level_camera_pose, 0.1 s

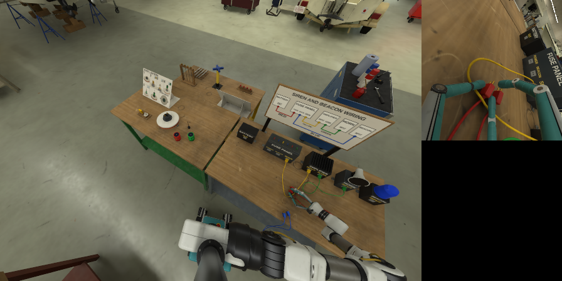R 602 1096 245, -43 48 76, 64 -44 64, 28, tips 0 -21 200, 17 11 200, -17 10 200. Base. Camera 1124, -1 84 54, 100 1 0
R650774311457548576564456564028t500500500i500500500m500500500 B500500500

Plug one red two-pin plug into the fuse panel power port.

R651774311457548577564456563029m499500500
